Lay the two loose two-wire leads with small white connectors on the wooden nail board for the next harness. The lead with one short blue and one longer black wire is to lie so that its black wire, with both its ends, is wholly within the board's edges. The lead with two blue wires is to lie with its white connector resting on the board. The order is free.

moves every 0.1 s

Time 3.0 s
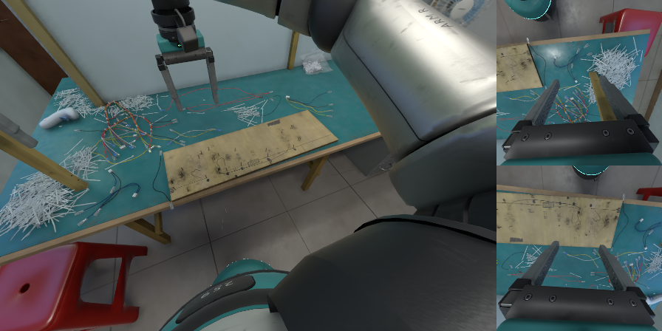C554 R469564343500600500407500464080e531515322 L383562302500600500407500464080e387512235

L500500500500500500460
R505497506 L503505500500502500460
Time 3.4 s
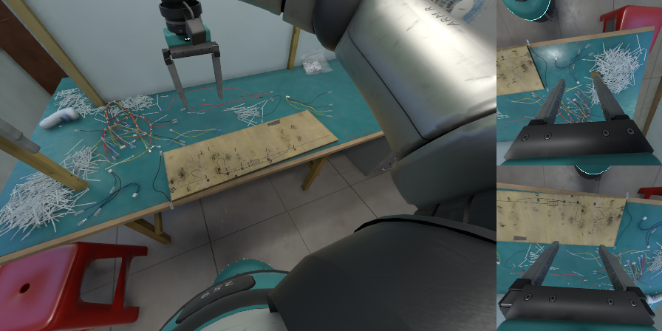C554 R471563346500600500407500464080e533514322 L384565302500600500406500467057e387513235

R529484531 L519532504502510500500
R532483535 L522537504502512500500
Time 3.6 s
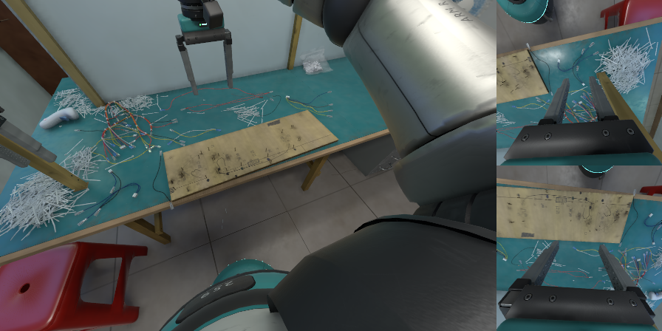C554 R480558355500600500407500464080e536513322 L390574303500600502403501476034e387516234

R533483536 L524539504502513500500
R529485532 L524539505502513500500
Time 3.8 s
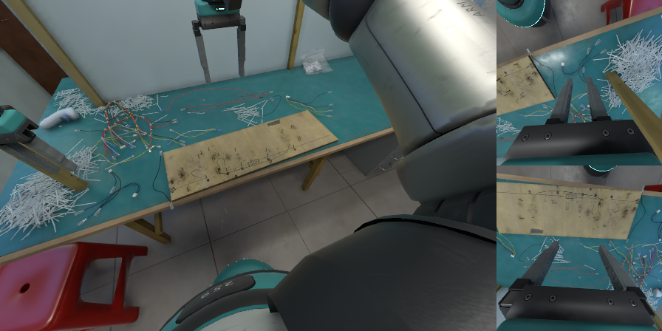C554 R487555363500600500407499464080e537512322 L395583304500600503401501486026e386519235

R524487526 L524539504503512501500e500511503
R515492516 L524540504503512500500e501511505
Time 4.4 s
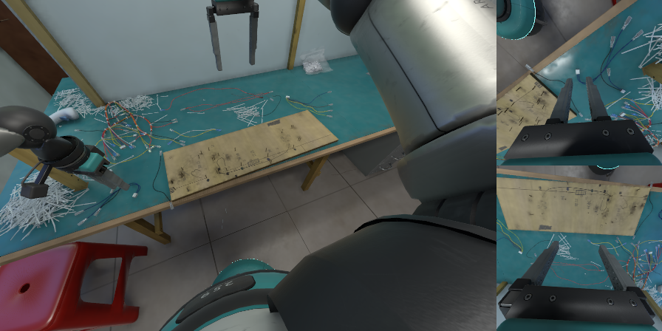C554 R492552369500600500407500464080e537510321 L408607307501600508401500511026e388528240

L505524502501505500500
L501514501501503500500
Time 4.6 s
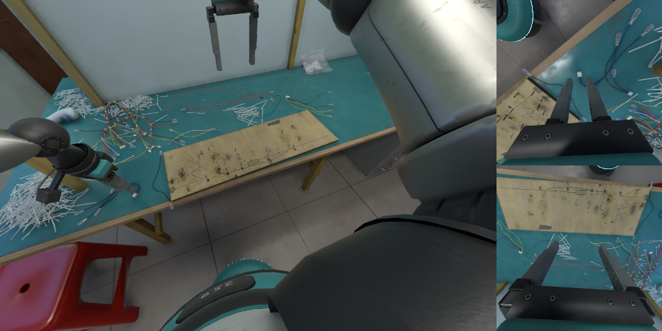C554 R492552369500600500407500464080e537510321 L410614307501600508401500516026e388531241

hold
L500501500500500500500
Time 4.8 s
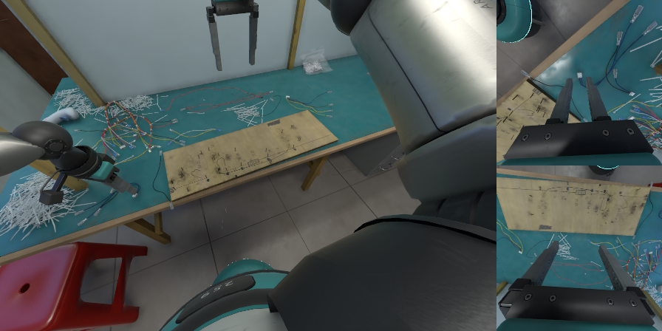C554 R492552369500600500407500464080e537510321 L410614307501600509401500517026e388531241

hold
hold
L499504501
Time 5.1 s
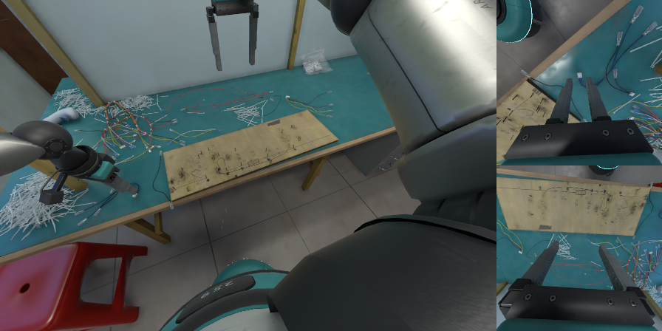C554 R492552368500600500407500464080e537510321 L410614307501600509401500517026e388531242

L499511502
L500517502
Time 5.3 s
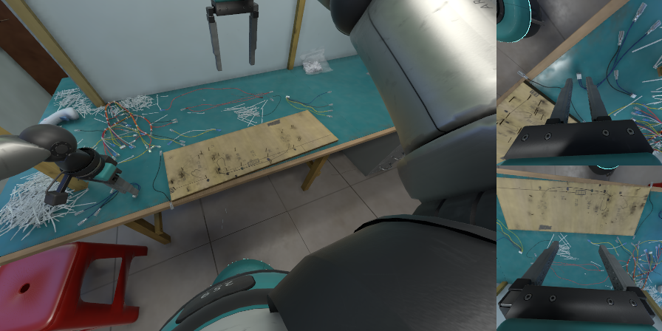C554 R492552368500600500407500464080e537510321 L410618308501600509401500517026e389532242

L500517502
L500515501
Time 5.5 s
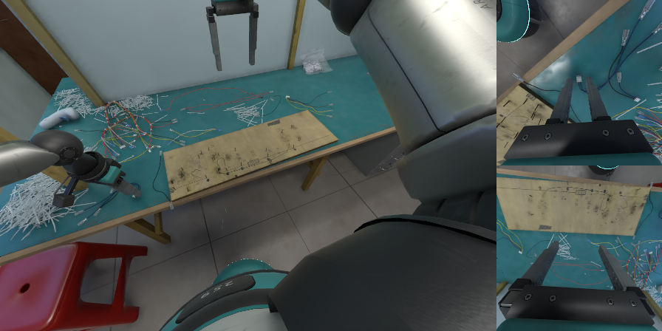C554 R492552368500600500407500464080e537510321 L410620308501600508401500517026e389534243

L500513501
L500509501
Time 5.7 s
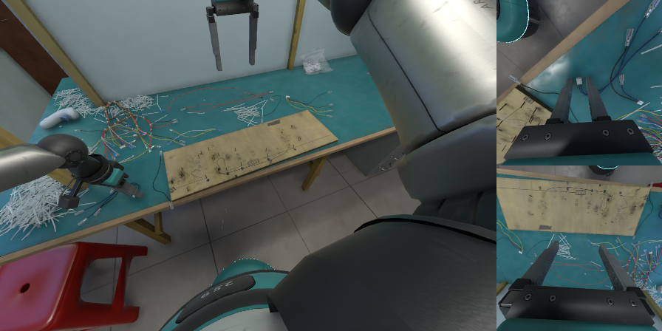C554 R492552369500600500407500464080e537510321 L410623308502600509401500517026e390536244

R500500500 L500505501
hold
hold
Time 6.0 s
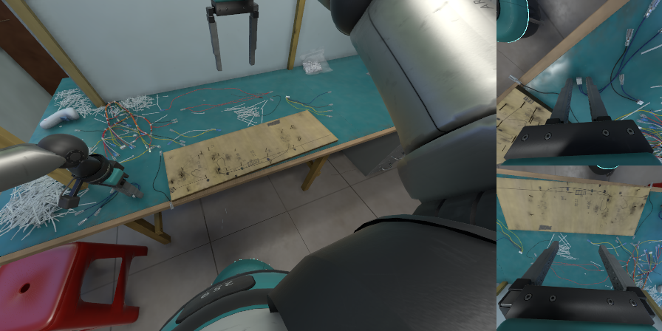C554 R492552368500600500407500464080e537510321 L410623308502600508401500517026e390536245

L500503501500500500474
L500501501
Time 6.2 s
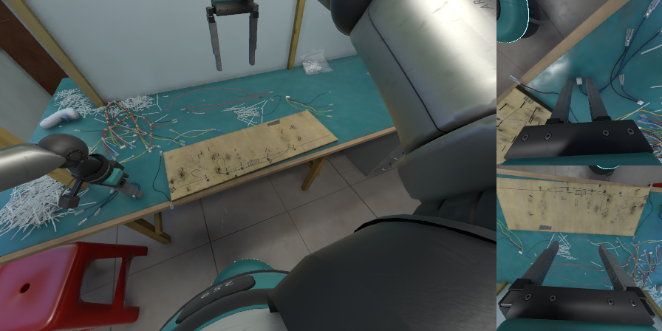C554 R492552368500600500407500464080e537510321 L410623308502600508401500517022e390536245

hold
L500500500501500500500
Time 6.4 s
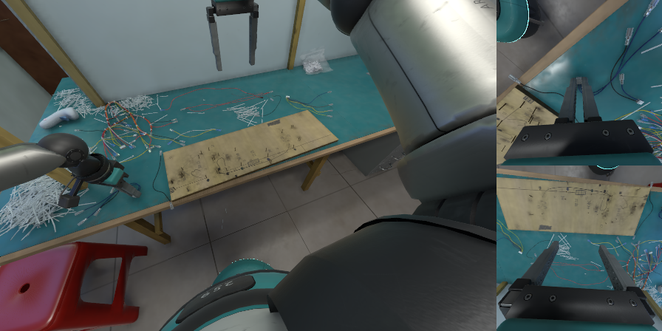C554 R492552368500600500407500464080e537510321 L410623308502600508401500517009e390536245

hold
L500499500
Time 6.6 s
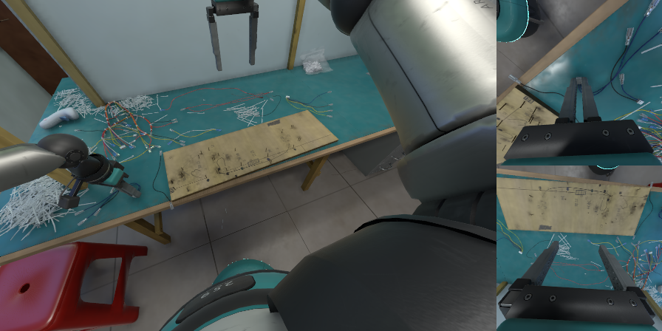C554 R492552368500600500407500464080e537510321 L410623308502600509401500517009e390536244

L500489500e498491498
L501475500
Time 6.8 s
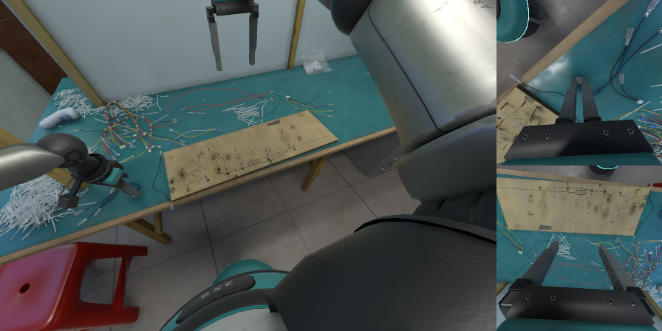C554 R492552368500600500407500464080e537510321 L410621308502600509401500517009e390534244

L503462499
L506453499
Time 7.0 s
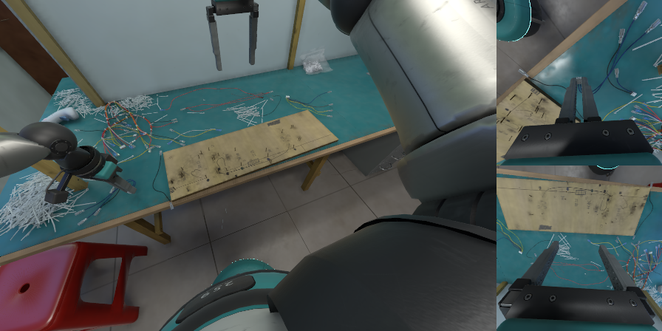C554 R492552368500600500407500464080e537510321 L411613308501600509401500517009e389531242

L507448500500500500500
L509448500501499500500
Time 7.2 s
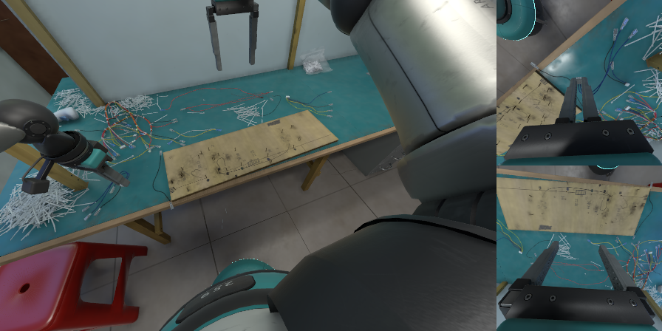C554 R492552368500600500407500464080e537510321 L412602308501600509401500517009e388526241

L510449499e499479496
L511449499e500479498
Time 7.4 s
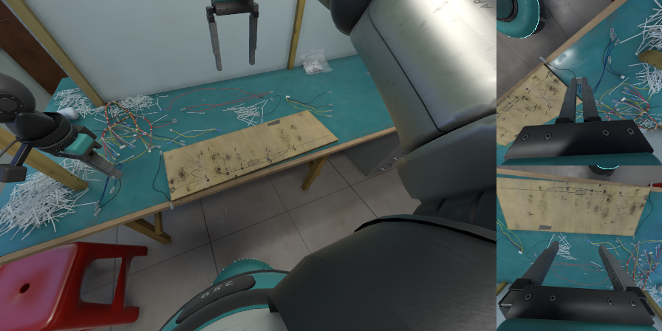C554 R492552368500600500407500464080e537510321 L414590308501599510401500516009e388522240

L513451499501500499500e502481501
L513455499e502482500
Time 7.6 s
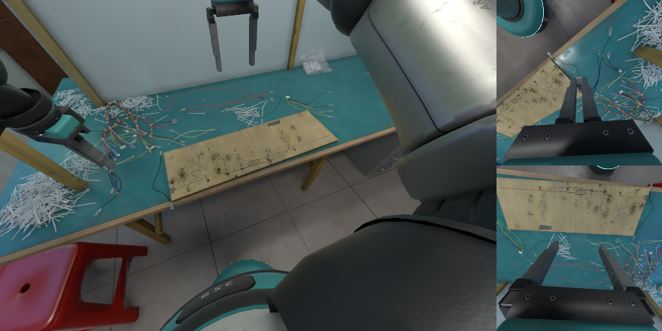C554 R492552368500600500407500464080e537510321 L417580308502599511401500515009e388518239

L510464499e503484502
L507475500500499500500
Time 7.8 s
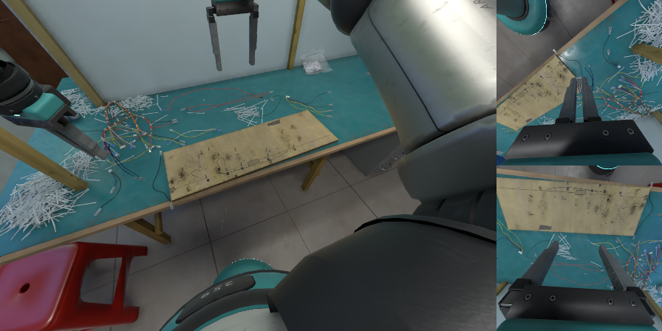C554 R492552368500600500407500464080e537510321 L419571308502599512401500516009e388514240

L503488500
L501497500
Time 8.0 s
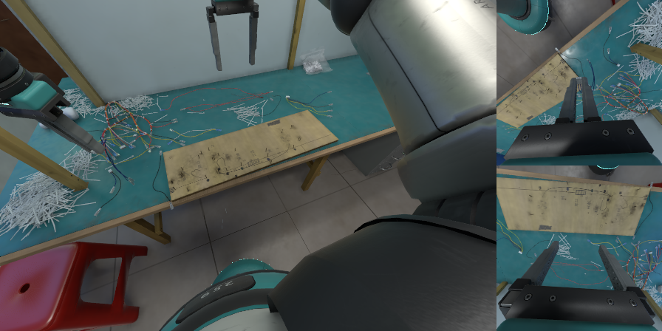C554 R492552368500600500407500464080e537510321 L420568308502599512401500514009e389513240

hold
hold
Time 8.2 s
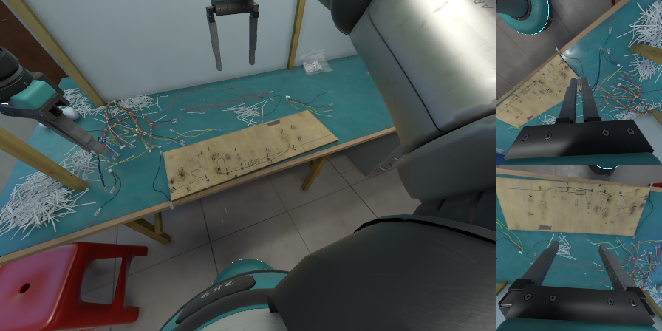C554 R492552368500600500407500464080e537510321 L420567308502599512401500514009e389513240

hold
L500500500
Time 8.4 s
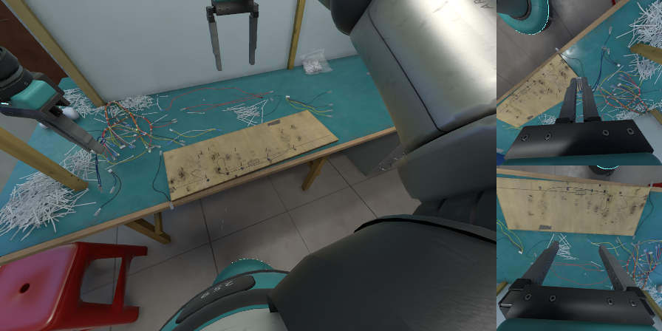C554 R492552368500600500407500464080e537510321 L420568308502599512401500514009e389513240

hold
hold
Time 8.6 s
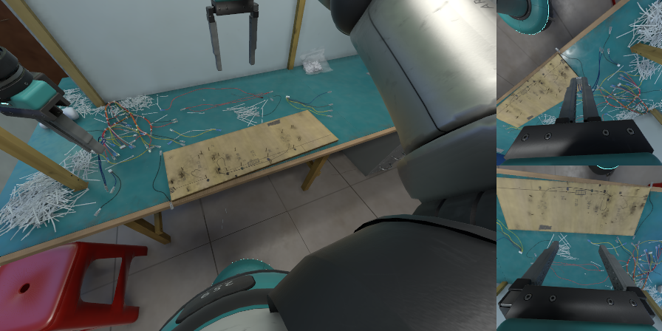C554 R492552368500600500407500464080e537510321 L420568308502599512401500515009e389513240

hold
L510500506
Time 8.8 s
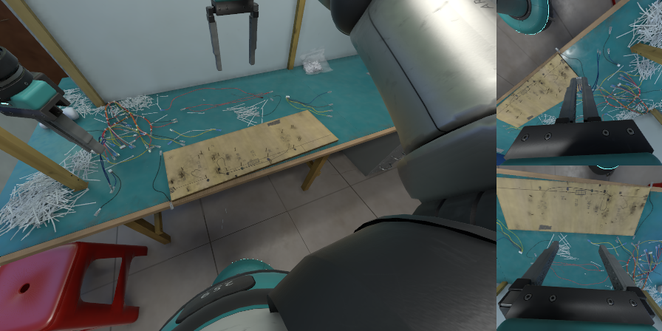C554 R492552368500600500407500464080e537510321 L420568308502599512401500515009e389513240

L522501512501500500500
L533501518
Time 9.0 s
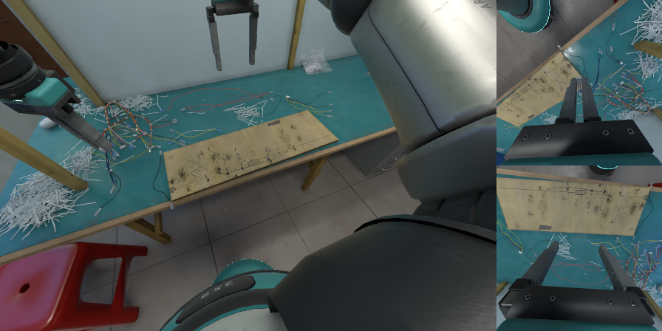C554 R492552368500600500407500464080e537510321 L425568310502599512401500515009e390512244

L540501521501499500500
L545501524502499500500
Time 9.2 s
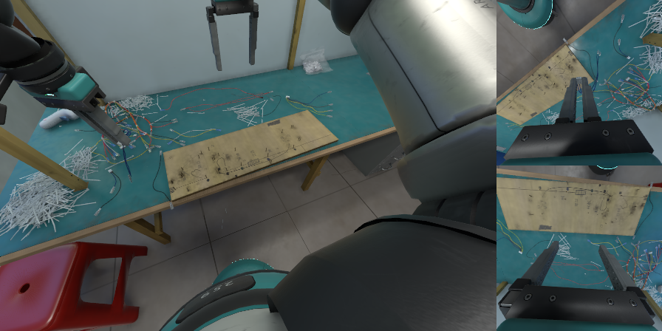C554 R492552368500600500407500464080e537510321 L434568315501599512401500514009e394511252

L546501525502499499500e525493536
L545502525502499499500
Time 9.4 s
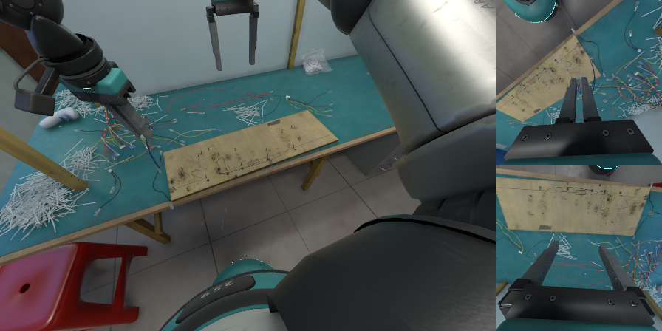C554 R492552368500600500407500464080e537510321 L441568319501599514401500514009e399510260

L544504524
L536513522502499500500
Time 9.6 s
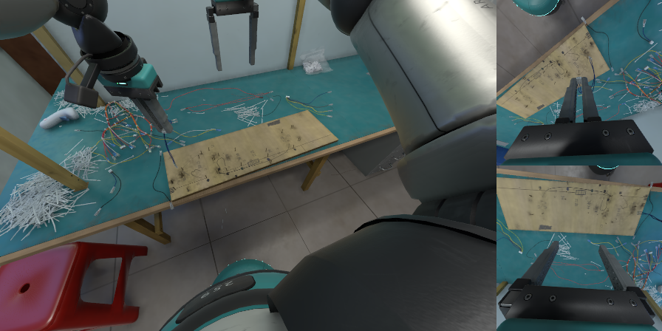C554 R492552368500600500407500464080e537510321 L453569325502599515401500513009e406510267

L527523521
L517531519
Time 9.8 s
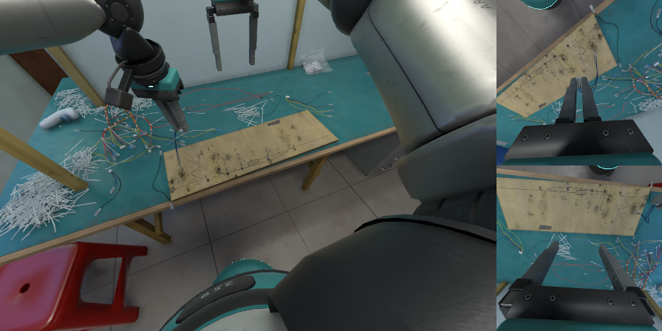C554 R492552368500600500407500464080e537510321 L460574330501599516401499512009e411512273

L511534518501500499500
L510534519
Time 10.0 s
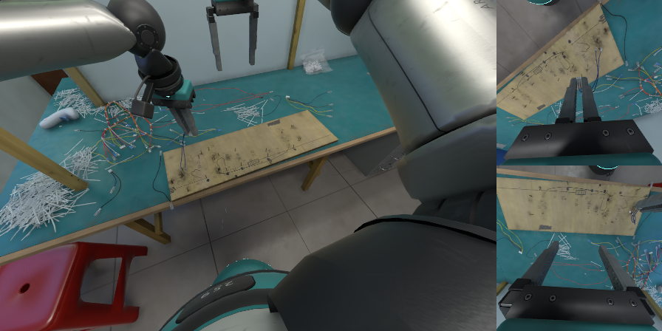C554 R492552368500600500407500464080e537510321 L462581334502599516401500512009e414517276

L511533521e519515514
L512532522
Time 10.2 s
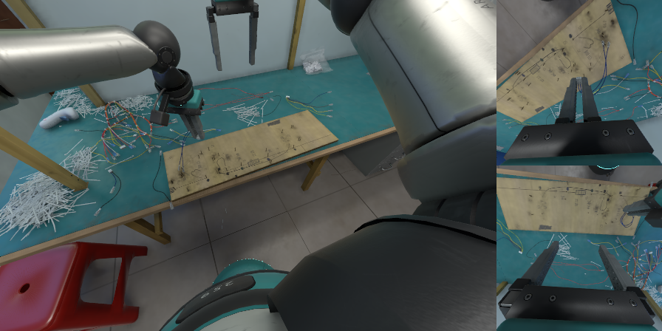C554 R492551368500600500407500464080e537509321 L465589339502599516401500512009e419520279

L512531522501499500500
L511531521
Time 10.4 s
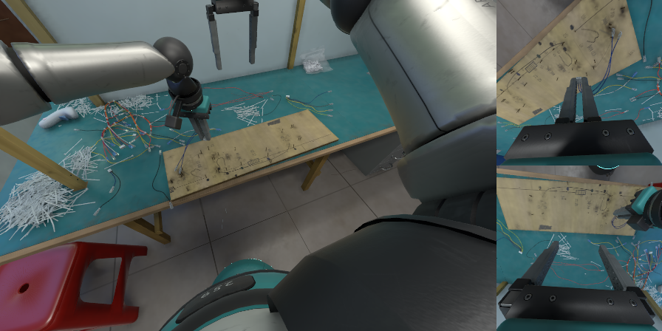C554 R492551368500600500407500464080e537509321 L468595343502599516401500511009e424524282

L510532520
L510532518
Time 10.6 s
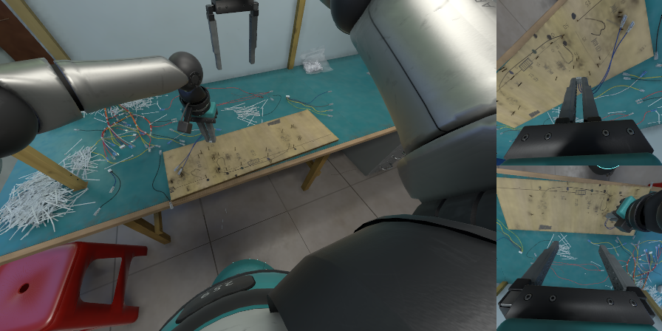C554 R492551368500600500407500464080e537509321 L470602348502599517401500511009e429529285

L509531516
L506527512
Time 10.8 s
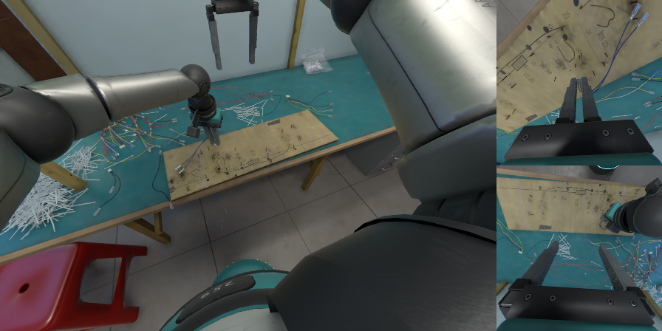C554 R492551368500600500407500464080e537509321 L472609351502599517401500511009e435534286

L504524509
L502520505
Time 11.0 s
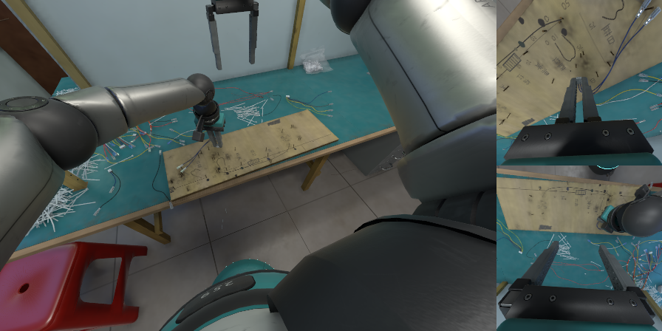C554 R492551368500600500407500464080e537509321 L473615354502599517401500511009e439538287

L501517502
L500509500
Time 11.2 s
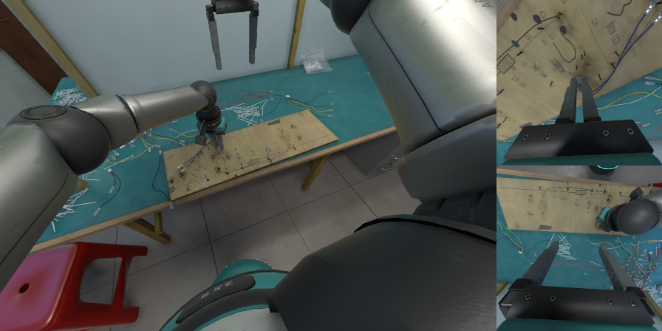C554 R492551368500600500407500464080e537509321 L473619354502599517401500511009e441540287

L500503499
hold
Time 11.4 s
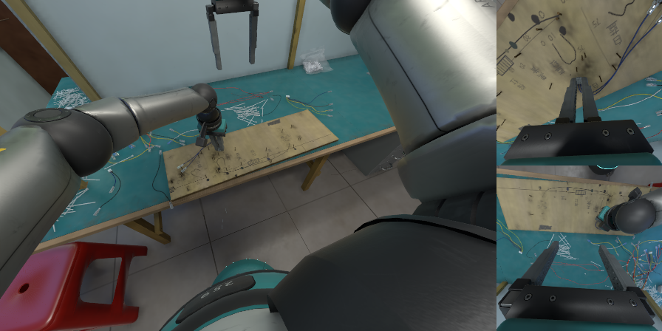C554 R492551368500600500407500464080e537509321 L473619354502598517401500511009e441540287

hold
hold
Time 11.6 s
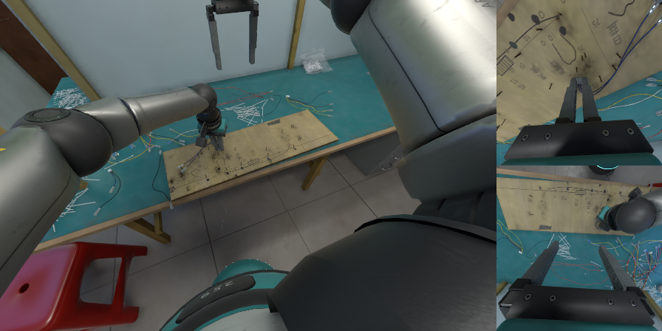C554 R492551368500600500407500464080e537509321 L473619354502598517401500511009e441540287

hold
L500500500500500500515
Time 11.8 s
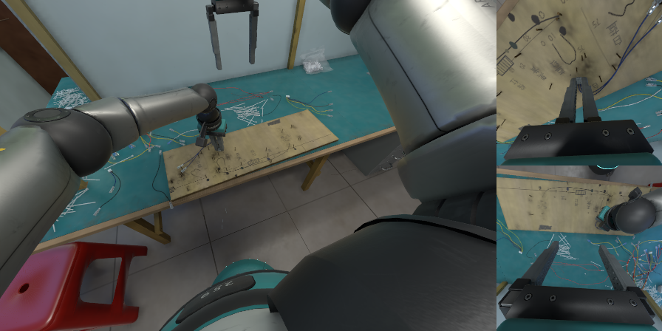C554 R492551368500600500407500464080e537509321 L473619354502598517401500511009e441540287

hold
hold
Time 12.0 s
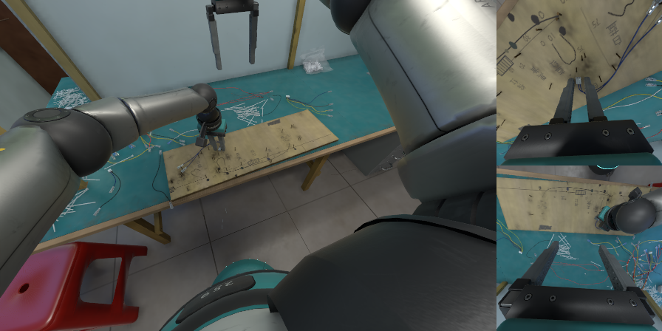C554 R492551368500600500407500464080e537509321 L473619354502598517401500511023e441540287

hold
hold
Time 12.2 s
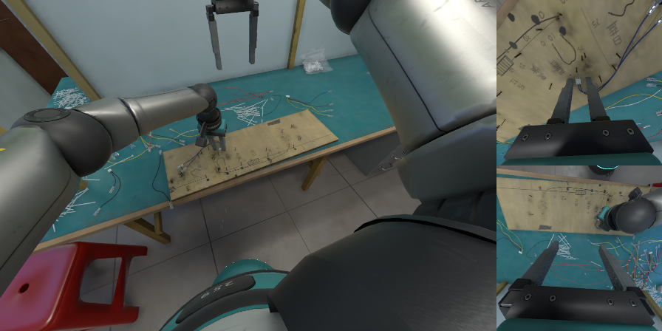C554 R492551368500600500407500464080e537509321 L473619354502598517401500511024e441540287

hold
L500495500
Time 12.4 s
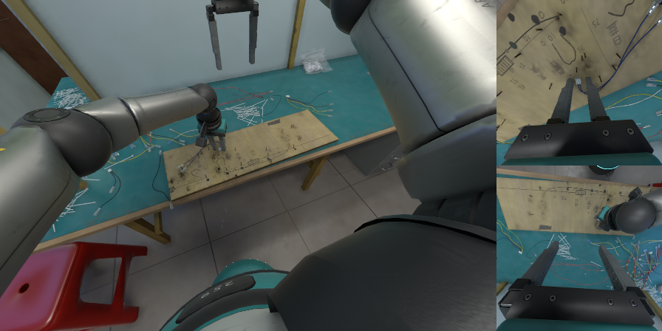C554 R492551368500600500407500464080e537509321 L473619354502598517401500511024e441540287

L500484500e496488501
L500477500e494483501
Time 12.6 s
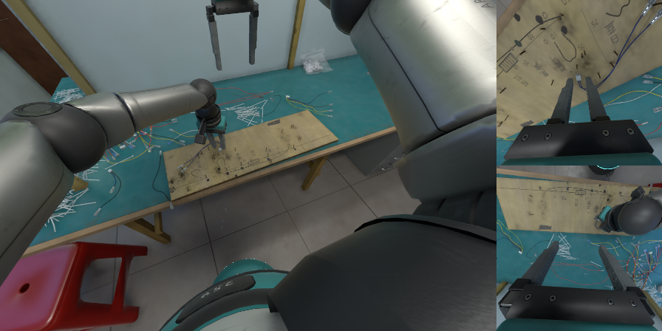C554 R492552368500600500407500464080e537510321 L473615354502598518401500511024e440539287

L499477500
L500483500
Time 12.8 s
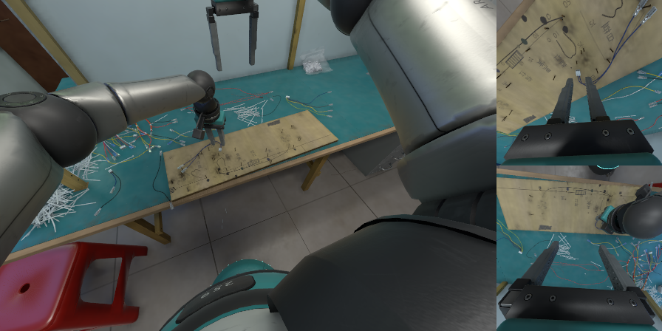C554 R492552368500600500407500464080e537510321 L473611354502598518401500511024e438535287

L500491501
L500498500
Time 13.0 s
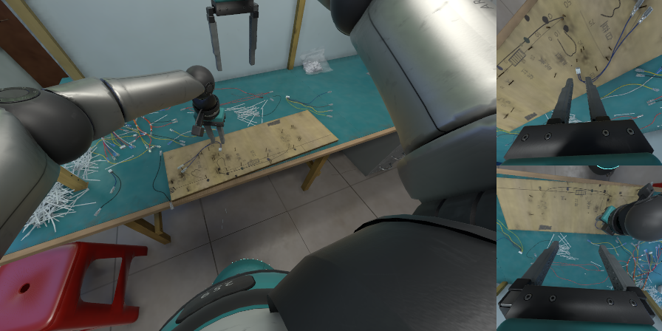C554 R492552368500600500407500464080e537510321 L473609354502598517401500511024e438534287

hold
L500500500
L495500499500499500503
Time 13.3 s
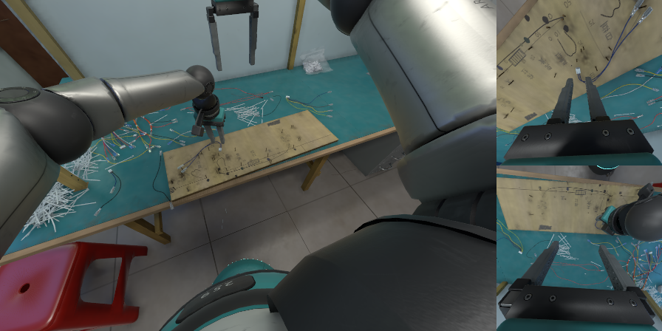C554 R492552368500600500407500464080e537510321 L473609354502598517401500511024e438534287

L485498496500496500500
L474497493501492500500
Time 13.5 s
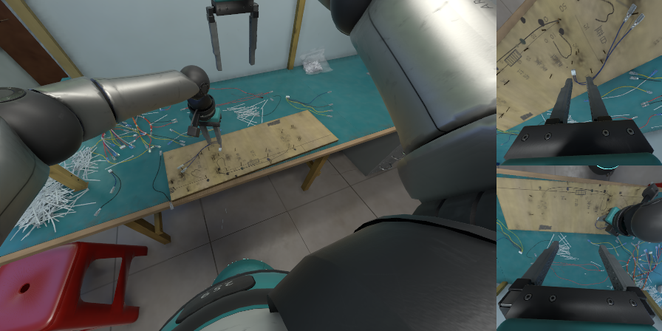C554 R492552368500600500407500464080e537510321 L469609353501598518400500507027e435534286

L463496491501488500500
L456496489501486501500e466492485
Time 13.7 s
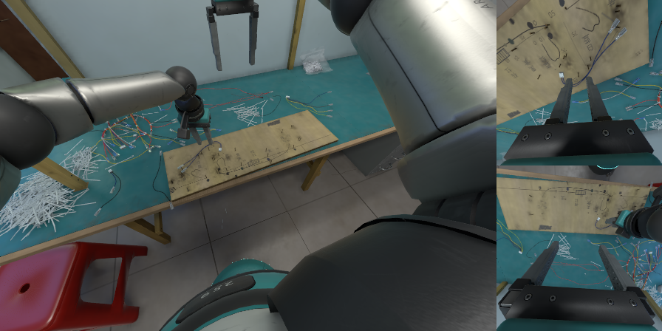C554 R492552368500600500407500464080e537510321 L460608351499598519400500497027e428533284

L453497488501486501500e467491484
L452498487501485500500e468492482
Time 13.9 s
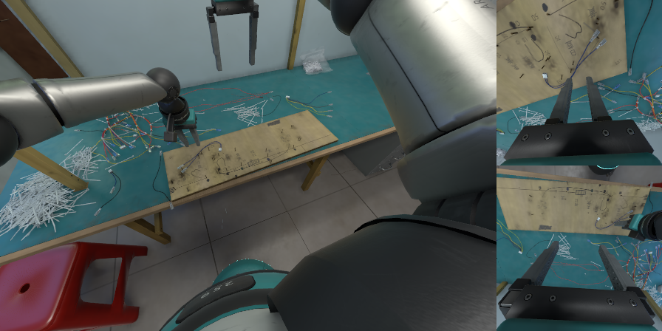C554 R492552368500600500407500464080e537510321 L449607348496598519401499486027e421531281

L452499487501485500500
L452500487501485501500
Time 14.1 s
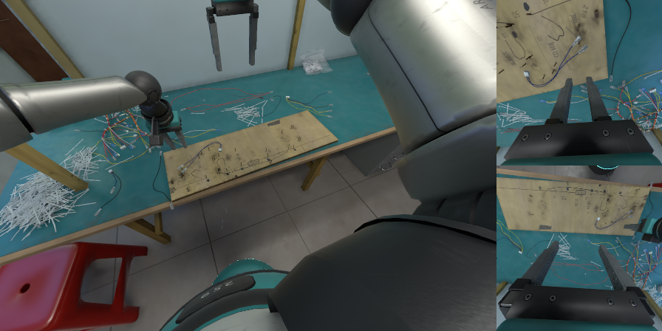C554 R492552368500600500407500464080e537510321 L439607345494598520403499474027e414530276

L452501488501485501500
L452502488501485501500
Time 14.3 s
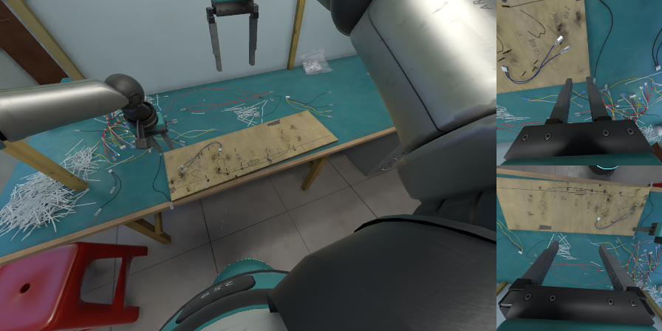C554 R492552368500600500407500464080e537510321 L428608342491598520407499463027e409530272

L452503487501485501500
L453504487501486500500e483500483
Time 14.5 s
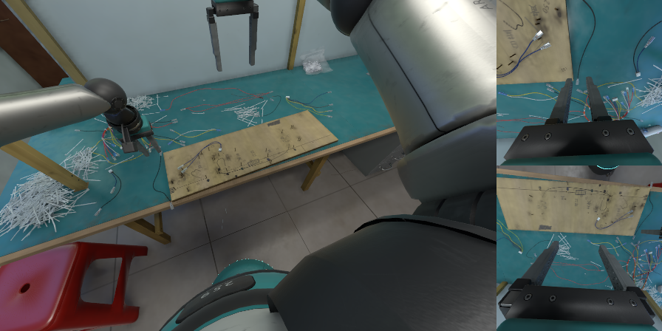C554 R492552368500600500407500464080e537510321 L417608339488597520412499453027e404530267

L452505487501486500500e485499484
L452506487501485501500
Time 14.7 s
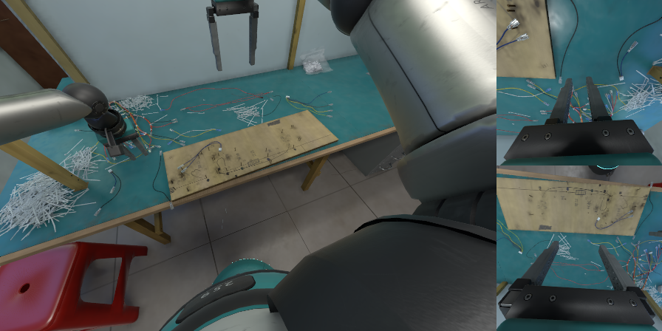C554 R492552368500600500407500464080e537510321 L409609337487597519416499446027e401530263

L453507487501485501500
L454508488501486501500
